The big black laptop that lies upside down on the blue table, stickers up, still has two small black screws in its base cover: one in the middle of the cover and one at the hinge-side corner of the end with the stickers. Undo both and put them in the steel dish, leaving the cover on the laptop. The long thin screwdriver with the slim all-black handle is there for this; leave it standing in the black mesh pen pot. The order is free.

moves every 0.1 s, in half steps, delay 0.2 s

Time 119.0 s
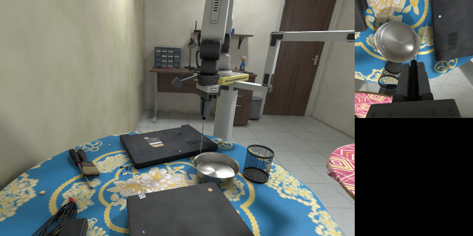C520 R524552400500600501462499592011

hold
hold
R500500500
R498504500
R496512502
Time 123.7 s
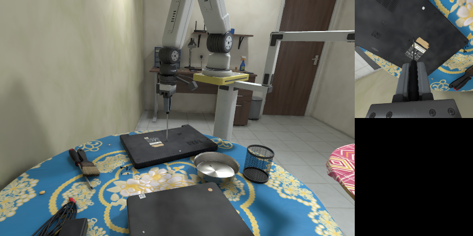C520 R492558430500600500467500406011

R500500502500598500500
R502500502500598500500
R502500500500600500500
R502500500500600500500
R500500500500600500500
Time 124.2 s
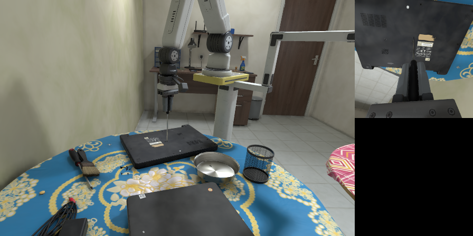C520 R492558430500600500418500442011

R500500500500600500500
R500500500500588500500
R502500500500552500500
hold
hold
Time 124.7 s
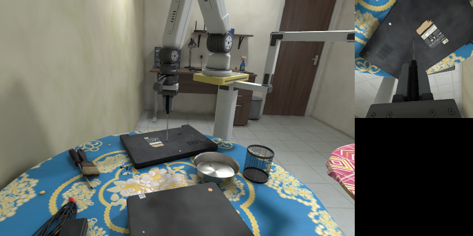C520 R492558430500600500403500525011

R493500513
R489504525
R489506525
R494508517
R497508508
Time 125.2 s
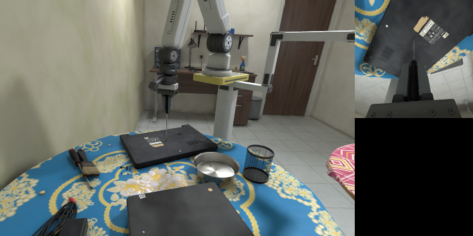C520 R491559433500600499405500533011

hold
hold
R500502500
hold
hold
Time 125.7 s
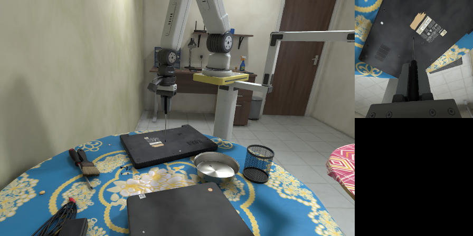C520 R491560435500600500405500532011

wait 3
R500502500
R500504500
R502506502
R502508502
R504514504
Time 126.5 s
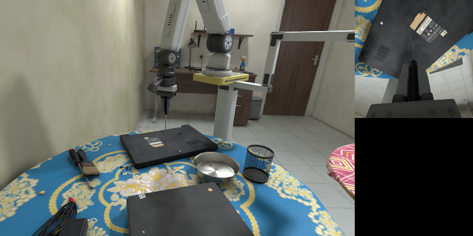C520 R491561435500600500405500532011

R505520505
hold
hold
R504520504
hold
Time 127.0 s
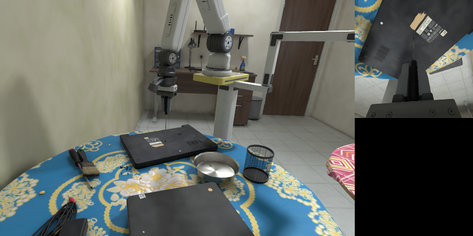C520 R491561435500600499405500532011

hold
R504520504502482500500
R504520504502460500500
R502520504502436500500
R502520504502420498500
R500520504502412498500
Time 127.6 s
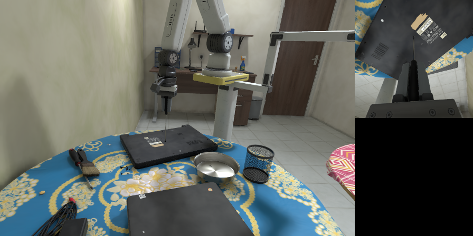C520 R491561435499600499402499520011

R502520504502410500500
R502520504502410500500
R502520504502408500500
R502520502502408500500
R502520502502408500500
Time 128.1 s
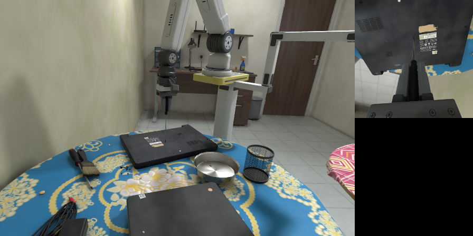C520 R491561435500600499414499450011

R502520502502410500500
R502520502502408500500
R502520502502404500500
R502520502500402500500
R504520502500400500500
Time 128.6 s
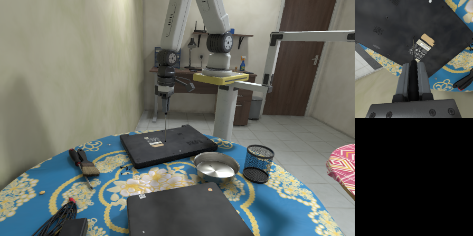C520 R490561435500600500475500403011

R504520502500400500500
R504520502502400500500
R504520502500400500500
R504520502500398500500
R504520504500398498500
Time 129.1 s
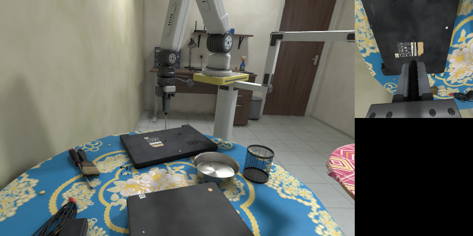C520 R490561435500600500558500419011

R504520502502400498500
R506520503502400500500
R506520503500400500500
R506520503500400498500
R504520504502400498500
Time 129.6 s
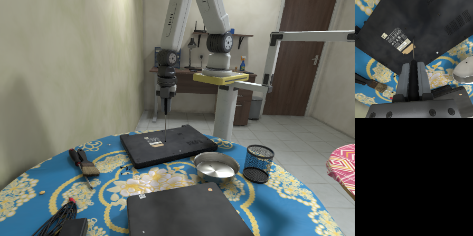C520 R491561434499600500600501503011

R506520503502400498500
R507520505500400500500
R507520505500398500500
R505520505502398498500
R505520505502400498500
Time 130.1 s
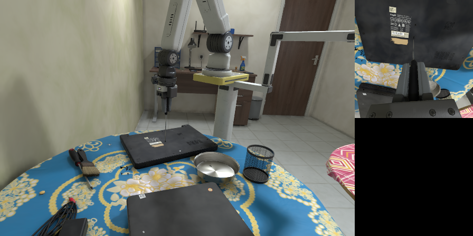C520 R491561435499600500568501573011

R505522505502400498500
R505522505502406498500
R505522505502438498500
hold
hold
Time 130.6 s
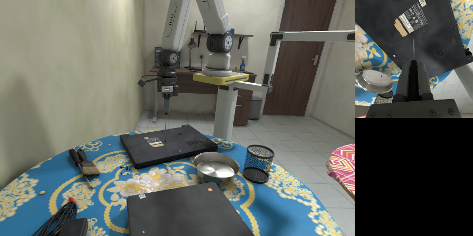C520 R491561435499600499488501599011

hold
R502508502
R500498498502506498500
R498496496502538498500
R498496496502576500500
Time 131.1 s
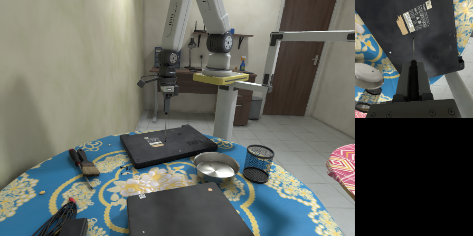C520 R491560435500600499477501597011

R500498498500596500500
R500498498500600500500
R500498500500600500500
R500500500500600500500
R500500500500600500500
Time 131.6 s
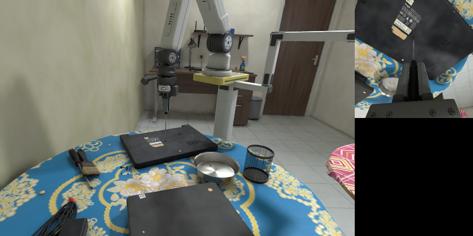C520 R491560434500600500539500592011

R498500498502600500500
R498500498502600500500
R498500500500600500500
R498500500500600500500
R498500500500600500500
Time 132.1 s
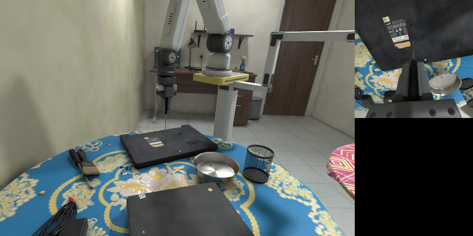C520 R490560434500600500596500528011

R498500500500600500500
R500500500500600500500
R500500500502600500500
R500500502502600500500
R498500502500602500500
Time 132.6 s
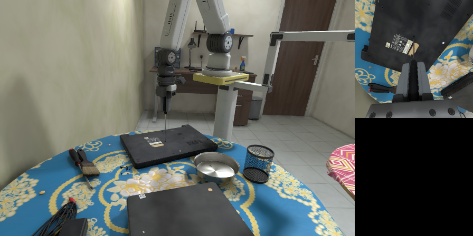C520 R490560434500600500582500442011

R498500502500602500500
R500500502500600500500
R500500502500600500500
R500500502500600500500
R500500500500600500500
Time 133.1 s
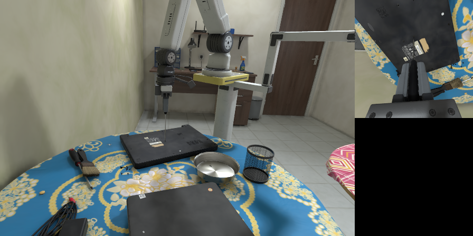C520 R490560435500600500506500400011

R500500500500600500500
R502500502500600500500
R502500502502600500500
R502500500502602500500
R500502500500602500500
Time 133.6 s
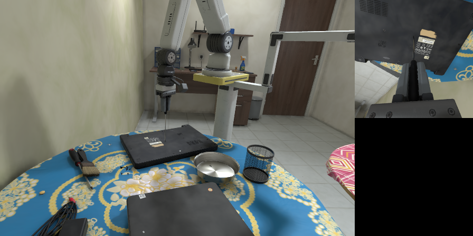C520 R490560435500600500426500433011

R500504502500574500500
R502506502
hold
R502504500
hold
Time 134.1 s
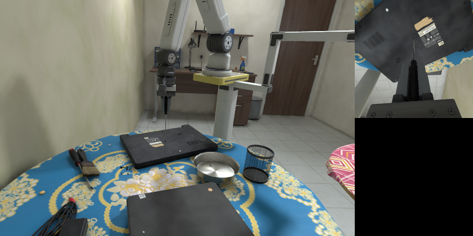C520 R490560435500600500400500496011

R500504502500498500500
hold
hold
R500504500500460500500
R500504500500420500500
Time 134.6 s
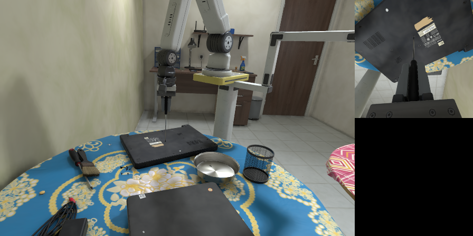C520 R490560435500600500400500495011

R500504500500400500500
R500504500500398500500
R500504500500398500500
R500504498500398500500
R500504498500398500500
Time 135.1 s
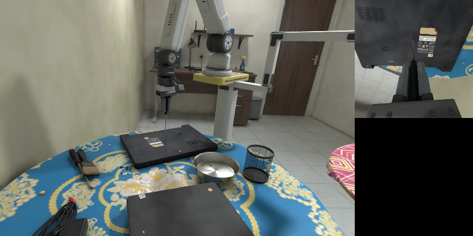C520 R490560435500600500427500432011

R500504498500396500500
R500504498500396500500
R500504498500398500500
R502504500500398500500
R502504500500398500500
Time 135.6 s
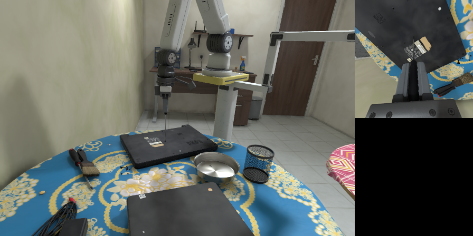C520 R490560435500600500516500401011

R502504500500398500500
R502504500500398500500
R502504500500398500500
R502504500502398500500
R502504500502396500500
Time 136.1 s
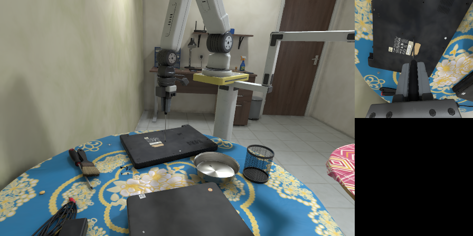C520 R490560434500600499582500442011

R502506500500396500500
R502506502500398500500
R504504502500398500500
R504506502500398500500
R502506502500398500500
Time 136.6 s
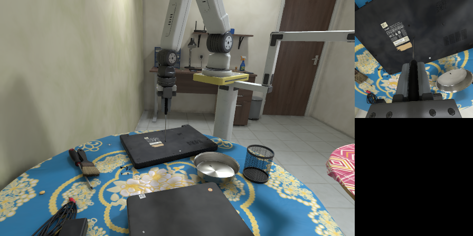C520 R491560434500600500596500527011

R502506502500398500500
R502506502500396500500
R502506502500396500500
R500506502500398500500
R500506504500398500500
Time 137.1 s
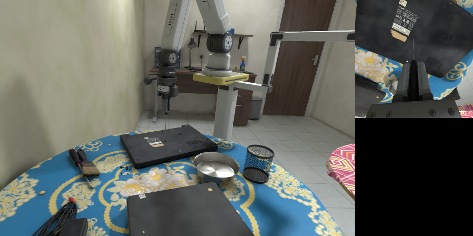C520 R491560434500600500539500592011

R500502502500418500500
R500498500500456500500
R500496498500506500500
R500496498500556500500
R500498498500588500500
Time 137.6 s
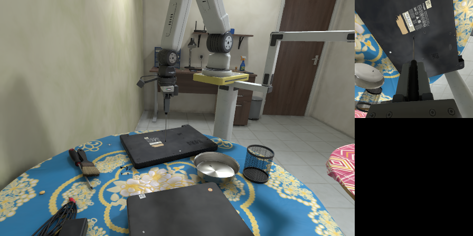C520 R491560435500600500482500598011

R500500498502598500500
R498500498502600500500
R498500500500600500500
R500500500500602500500
R500500500500600500500
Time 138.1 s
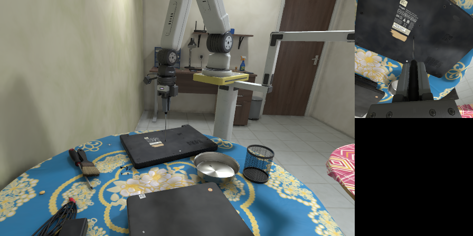C520 R491560434500600500561500579011

R498500498500600500500
R498500498500600500500
R498500500502600500500
R500500500502600500500
R500500500500602500500
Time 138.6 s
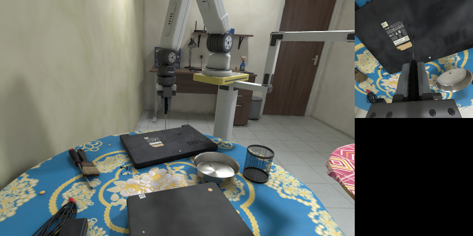C520 R490560434500600500599500510011

R498500500500602500500
R498500502500600500500
R498500502500600500500
R500500502500600500500
R500498500500600500500
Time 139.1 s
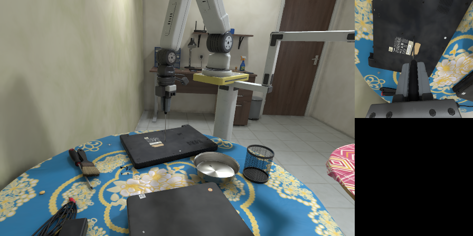C520 R490560434500600500570500429011

R500498500500600500500
R500500502500600500500
R500500502500600500500
R500500502500600500500
R500500502502600500500
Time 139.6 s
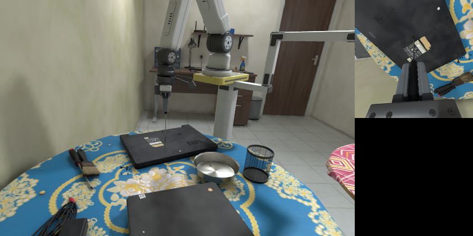C520 R490560435500600500479500402011

R500500502502602500500
R500500500500602500500
R502500500500600500500
R502502500500600500500
R502504500500592500500
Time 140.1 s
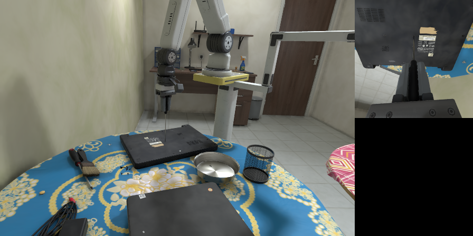C520 R490560435500600500415500448011

R502506502500554500500
R500506502
hold
hold
hold
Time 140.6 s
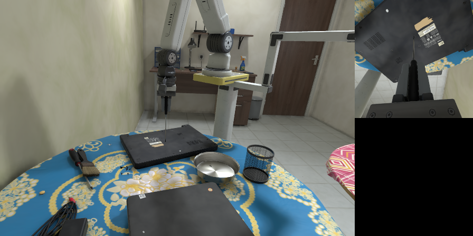C520 R490560435500600500400500496011

R500504502500492502500
R500504502500458502500
R500504500500422500500
R498504500502404500500
R498504500500398500500
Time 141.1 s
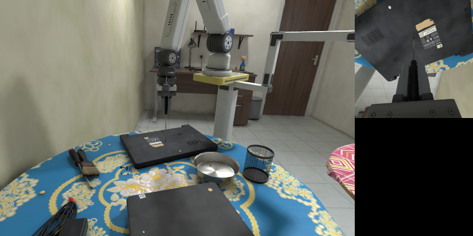C520 R490560435500600499405500470011

R500504500500398500500
R500504500500398500500
R500504498500398500500
R500506498500396500500
R500506498500396500500
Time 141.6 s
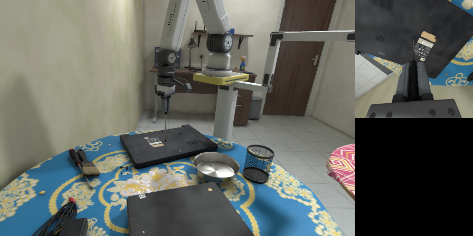C520 R490560435500600500455500411011

R500504500500398500500
R500506500500398500500
R502506500500398500500
R502506498500398500500
R502506500500398500500
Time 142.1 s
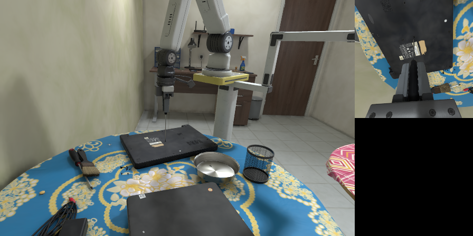C520 R490560435500600500541500409011

R502506500500398500500
R502506500498398500500
R502506500500396500500
R502506500500396500500
R502506500500398500500
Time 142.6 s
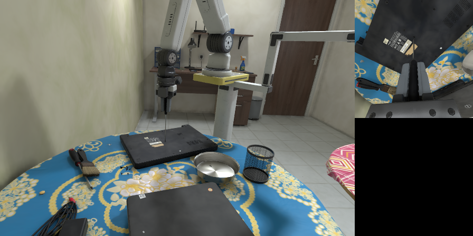C520 R490560434500600500599500483011

R504506502500398500500
R504506502500398500500
R502506502500398500500
R502506502500396498500
R502506502500396498500
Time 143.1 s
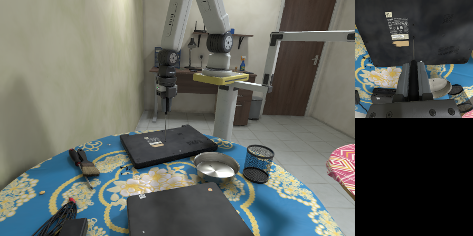C520 R491560434499600500575500566011

R502506502500398500500
R502506502500398500500
R502506502500398500500
R500502502500418500500
R500498500500456500500
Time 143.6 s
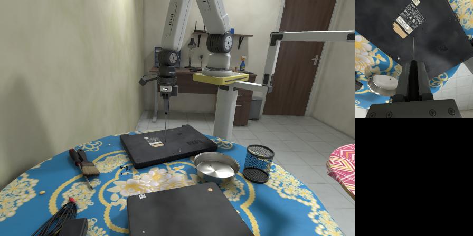C520 R491560435500600500496500600011

R500496500500508498500
R500496498500556500500
R498498498502588500500
R500500498502598500500
R500500498500600500500
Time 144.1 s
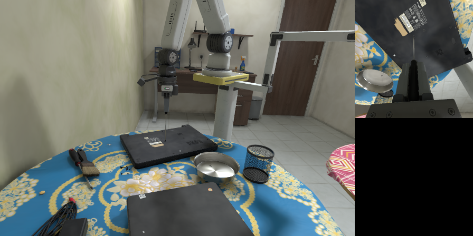C520 R491560435500600500504500600011

R500500498500600500500
R498500498500600500500
R498500498500600500500
R498500500500600500500
R500500500500600500500
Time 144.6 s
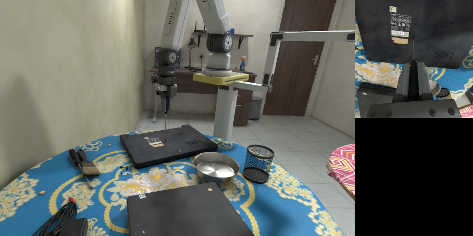C520 R491560434500600500580500560011

R500500500500600500500
R498500500500600500500
R498500500500602500500
R498500500502602500500
R498500500502600500500
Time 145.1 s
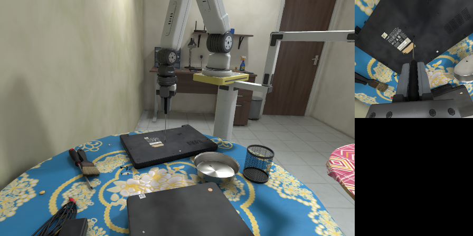C520 R490560434500600500597500475011

R498500502500600500500
R500500502500600500500
R500500502500600500500
R500500500500600500500
R500500502500600500500
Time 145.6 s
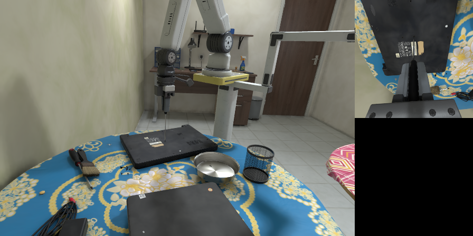C520 R490560434500600500541500409011

R500500502500600500500
R500498502500600500500
R500498502500602500500
R500500502500602500500
R500500500500600500500
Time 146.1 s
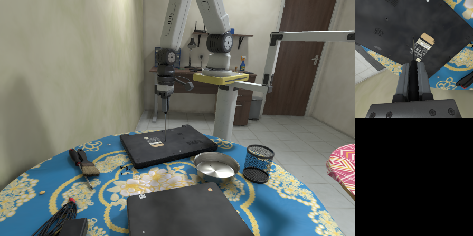C520 R490560435500600500454500411011

R502502500500600500500
R502502500500600500500
R502504502502592500500
R502504502502554500500
R502506502
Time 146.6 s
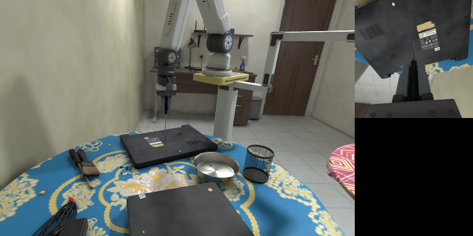C520 R490560435500600500402500480011

hold
R500506502500498500500
hold
hold
R500506500500460500500
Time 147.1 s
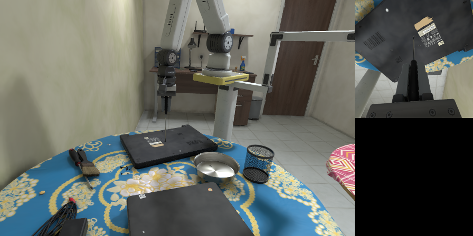C520 R490560435500600500400500495011

R500506500500420500500
R500506500500400500500
R500506500500398500500
R500506500500398500500
R500506500500398500500
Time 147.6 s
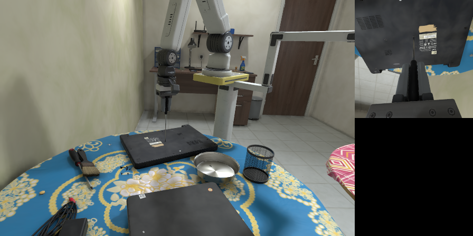C520 R490560435500600500416500446011

R500506498500398500500
R500506498500398500500
R500506498500398500500
R500506500500398498500
R500506500500398500500
